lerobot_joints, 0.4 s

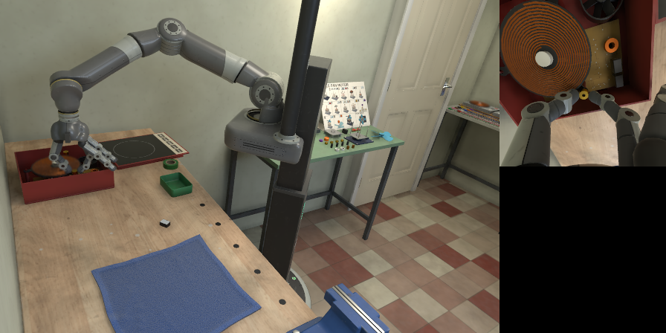R joints -6 65 52 75 -74 76 -169, 609 384 966, 1 1 -100, -86 -52 -1, 16, tips 0 -19 176, 30 128 154, 0 21 177, -30 126 155. Torso joints 861. Base. Camera -201 1317 1615, 19 -87 -46, -96 -27 12
{"j1.pos": -6.2, "j2.pos": 64.9, "j3.pos": 52.0, "j4.pos": 74.9, "j5.pos": -73.8, "j6.pos": 75.5, "j7.pos": -168.6, "grip.pos": 11, "thumb_x.pos": 0.0, "thumb_y.pos": -18.9, "thumb_z.pos": 175.7, "index_x.pos": 30.3, "index_y.pos": 128.0, "index_z.pos": 153.8, "middle_x.pos": 0.0, "middle_y.pos": 20.6, "middle_z.pos": 177.3, "ring_x.pos": -30.3, "ring_y.pos": 126.3, "ring_z.pos": 155.2, "t1.pos": 861.4, "forward.pos": 0.0, "left.pos": 0.0, "turn_left.pos": 0.0}

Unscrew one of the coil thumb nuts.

{"j1.pos": -7.9, "j2.pos": 63.1, "j3.pos": 48.3, "j4.pos": 74.8, "j5.pos": -69.4, "j6.pos": 74.2, "j7.pos": -150.7, "grip.pos": 13, "thumb_x.pos": 0.0, "thumb_y.pos": -23.4, "thumb_z.pos": 173.7, "index_x.pos": 30.3, "index_y.pos": 129.0, "index_z.pos": 152.8, "middle_x.pos": 0.0, "middle_y.pos": 20.3, "middle_z.pos": 177.3, "ring_x.pos": -30.3, "ring_y.pos": 126.3, "ring_z.pos": 155.1, "t1.pos": 861.6, "forward.pos": 0.0, "left.pos": 0.0, "turn_left.pos": 0.0}
